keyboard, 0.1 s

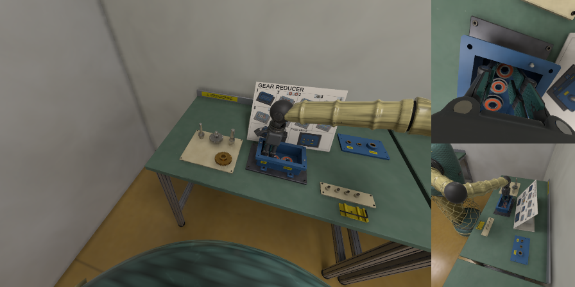R 247 614 540, 0 100 1, 31 -1 95, 34. Base. Camera 666, 0 72 70, 100 0 0

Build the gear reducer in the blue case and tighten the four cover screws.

> f3 x10
